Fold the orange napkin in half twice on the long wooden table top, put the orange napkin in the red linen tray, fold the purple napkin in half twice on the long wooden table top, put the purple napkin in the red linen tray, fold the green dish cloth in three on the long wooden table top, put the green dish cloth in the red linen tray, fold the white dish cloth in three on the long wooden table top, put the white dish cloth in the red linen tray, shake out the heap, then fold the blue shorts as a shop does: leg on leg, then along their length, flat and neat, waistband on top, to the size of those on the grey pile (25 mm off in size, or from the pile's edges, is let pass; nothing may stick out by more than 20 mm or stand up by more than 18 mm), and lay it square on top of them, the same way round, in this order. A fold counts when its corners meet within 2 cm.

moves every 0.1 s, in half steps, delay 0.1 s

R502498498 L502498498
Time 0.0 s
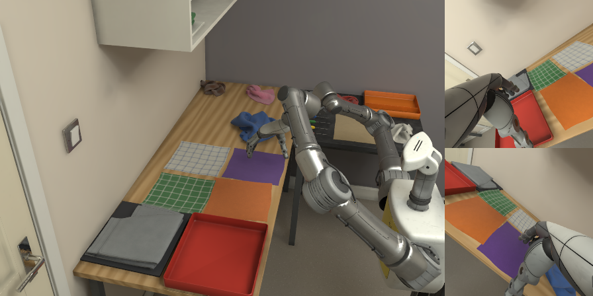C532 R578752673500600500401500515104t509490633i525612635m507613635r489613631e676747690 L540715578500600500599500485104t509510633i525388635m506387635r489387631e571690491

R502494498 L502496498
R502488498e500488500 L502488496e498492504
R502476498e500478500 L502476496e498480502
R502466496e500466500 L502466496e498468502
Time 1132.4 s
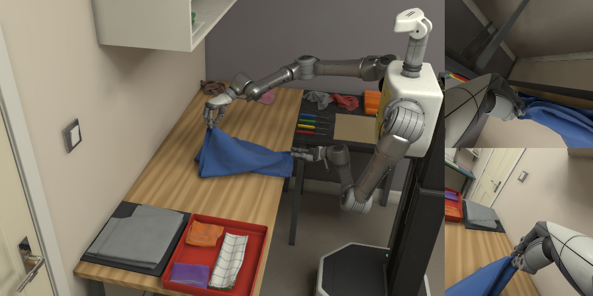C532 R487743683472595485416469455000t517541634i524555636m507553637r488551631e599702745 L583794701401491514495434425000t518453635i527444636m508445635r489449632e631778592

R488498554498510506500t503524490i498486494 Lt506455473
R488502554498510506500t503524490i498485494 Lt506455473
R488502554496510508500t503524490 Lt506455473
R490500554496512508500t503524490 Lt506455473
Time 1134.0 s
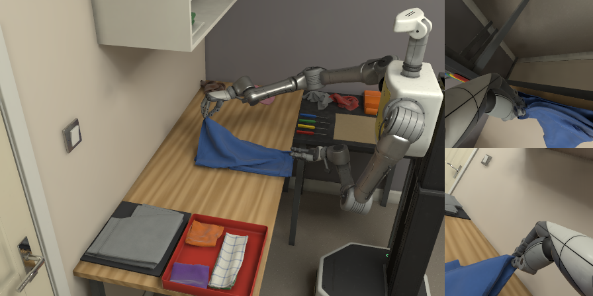C532 R480753722452587488416450479000t517541635i522554636m507553637r488551631e612719752 L583794701401491514495434425000t518453635i527444636m508445635r489449632e631778592

Rt503525490 Lt506455473
Rt503525490 Lt506455473
R502498498t503525490 Lt506455473
Rt503525490 Lt506455473
Rt503525490 Lt506455473
Rt503525490 Lt506455473
Rt503525490 Lt506455473
Rt503525490 Lt506455473
R502498500t503525490 Lt506455473
R502502506500502500500t503525490 Lt506455473
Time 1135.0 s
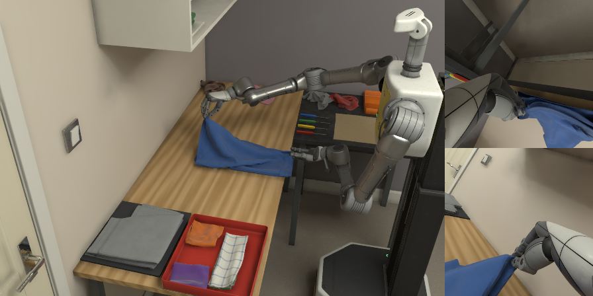C532 R480753722451586488416450479000t517541635i522554636m507553637r488551631e612720752 L583794701401491514495434425000t518453635i527444636m508445635r489449632e631778592

R502508514500504502500t503525490 Lt506455473
R504512520500504504500t503525490 Lt506455473
R504516524498504506500t503525490 Lt506455473
R504518528498506506500t503525490 Lt506455473
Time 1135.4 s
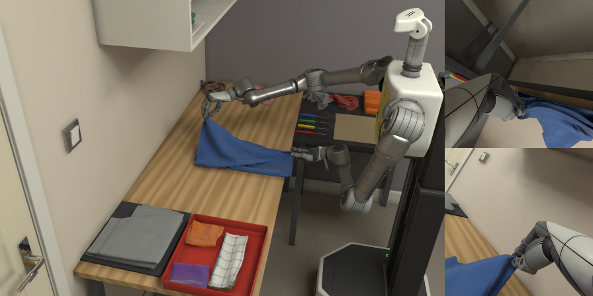C532 R480756726450586489416448481000t517541635i522554636m507553637r488551631e614723752 L583794701401491514495434425000t518453635i527444636m508445635r489449632e631778592

R504522530500506506500t503525490 Lt506455473
R504522530500506506500t503525490 Lt506455473
R504522528500506506500t503525490 Lt506455473
R504524528500506508500t503525490 Lt506455473
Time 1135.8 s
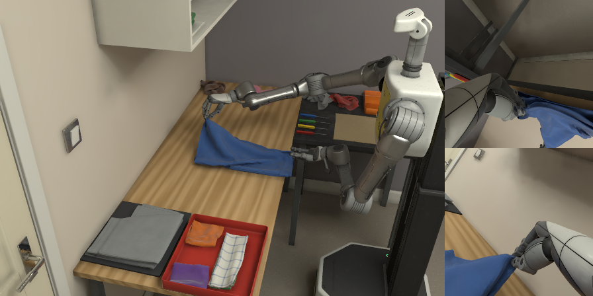C532 R481761733446583491418445485000t517541635i522554636m507553637r488551631e616728751 L583794701401491514495434425000t518453635i527444636m508445635r489449632e631778592

R506524526498506508500t503525490 Lt506455473
R506524526498506506500t503525490 Lt506455473
R506526526500506504500t503525490 Lt506455473
R504524524500506506500t503525490 Lt506455473
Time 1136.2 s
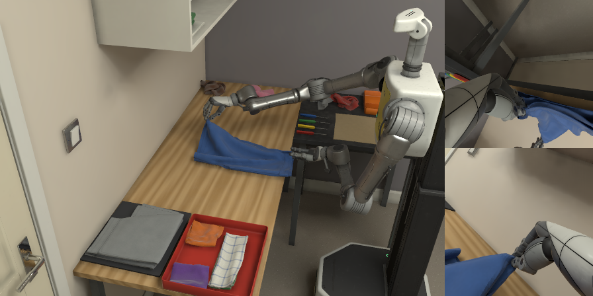C532 R481766740442581492420441489000t517541635i522554636m507553637r488551631e618734748 L583794701401491514495434425000t518453635i527444636m508445635r489449632e631778592

R506526524500506506500t503525490 Lt506455473
R506528524500506504500t503525490 Lt506455473
R506528522500506504500t503525490 Lt506455473
R506528522502506504500t503525490 Lt506455473
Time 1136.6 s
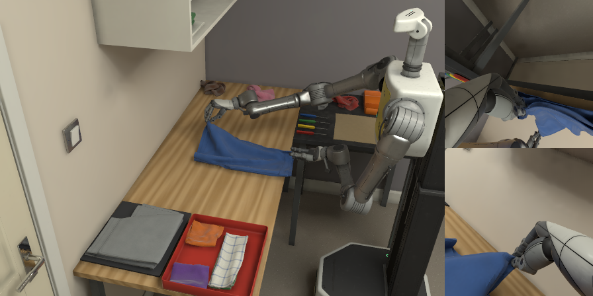C532 R482773745439579494421439493000t517541635i522554636m507553637r488551631e619739745 L583794701401491514495434425000t518453635i527444636m508445635r489449632e631778592

R506530522502506504500t503525490 Lt506455473
R504528520500506504500t503525490 Lt506455473
R504530520500506504500t503525490 Lt506455473
R506530518500504504500t503525490 Lt506455473
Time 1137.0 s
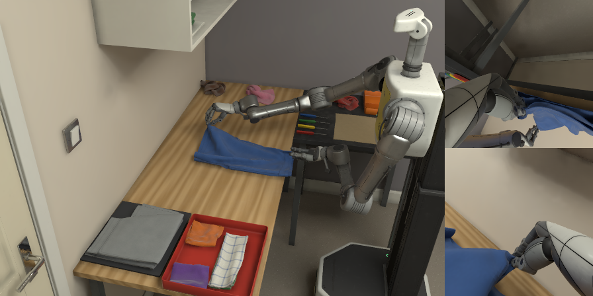C532 R482779750437577497423437496000t517541635i522554636m507553637r488551631e619742741 L583794701401491514495434425000t518453635i527444636m508445635r489449632e631778592

R506530518500504504500t503525490 Lt506455473
R506530518t503525490 Lt506455473
R506530516500504502500t503525490 Lt506455473
R504526514t503525490 Lt506455473
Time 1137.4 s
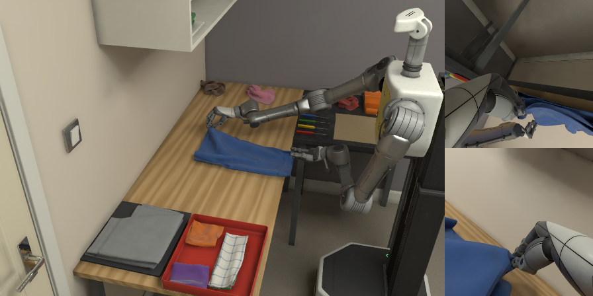C532 R483787755435576498424435497000t517541635i522554636m507553636r488551631e617742738 L583794701401491514495434425000t518453635i527444636m508445635r489449632e631778592

R504520510t503525490 Lt506455473
R504514506502502500500t503525490 Lt506455473
R504510504t503525490 Lt506455473
Rt503525490 Lt506455473
